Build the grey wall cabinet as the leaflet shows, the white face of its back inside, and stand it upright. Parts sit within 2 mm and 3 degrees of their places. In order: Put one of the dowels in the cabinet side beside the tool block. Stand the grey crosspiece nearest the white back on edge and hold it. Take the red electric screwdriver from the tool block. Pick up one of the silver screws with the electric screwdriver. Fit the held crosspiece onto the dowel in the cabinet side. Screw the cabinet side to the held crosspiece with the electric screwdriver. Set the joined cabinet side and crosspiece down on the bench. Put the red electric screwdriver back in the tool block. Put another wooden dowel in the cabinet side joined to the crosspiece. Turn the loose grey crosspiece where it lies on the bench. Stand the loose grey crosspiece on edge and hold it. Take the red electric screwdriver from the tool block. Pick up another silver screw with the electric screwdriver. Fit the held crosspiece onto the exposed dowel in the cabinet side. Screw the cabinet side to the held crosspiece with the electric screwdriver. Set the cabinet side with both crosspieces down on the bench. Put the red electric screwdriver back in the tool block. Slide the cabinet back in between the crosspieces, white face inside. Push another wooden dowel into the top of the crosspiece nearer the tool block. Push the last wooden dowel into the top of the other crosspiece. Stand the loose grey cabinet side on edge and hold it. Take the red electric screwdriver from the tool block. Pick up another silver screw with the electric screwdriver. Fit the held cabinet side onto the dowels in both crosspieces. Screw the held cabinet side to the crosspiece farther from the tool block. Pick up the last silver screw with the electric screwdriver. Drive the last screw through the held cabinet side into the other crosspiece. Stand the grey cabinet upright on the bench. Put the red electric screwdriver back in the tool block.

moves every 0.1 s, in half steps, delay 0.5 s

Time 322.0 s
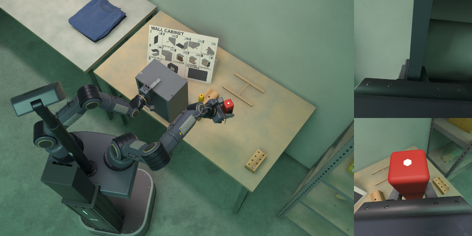C563 R550895455573562528536500407042e463834377 L458914516564500577500600500016e385847452

R568554419500522500500
R568554419500522500500
R563554423500522500500
R554552434500520500500
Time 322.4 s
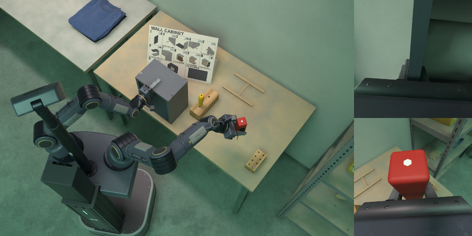C563 R565908437577562516520500402042e470841374 L458914516564500577500600500016e385847452

R538550455500512500500
R519546476501506498500
R504534493
R498520499
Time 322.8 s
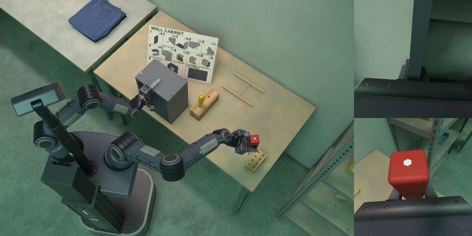C563 R581921420578562503504500400042e478853371 L457914516564500577500600500016e385847452

hold
hold
hold
R497496498
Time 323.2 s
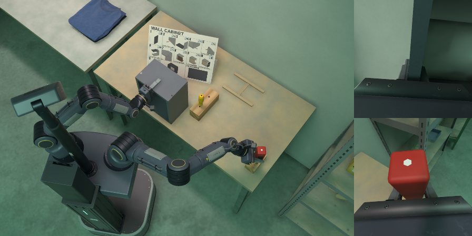C563 R588933411578562497496500400042e484863370 L457914516564500577500600500016e385846452

hold
R497500498498500499500
R497504498
R495508497
R496510495
R498510496
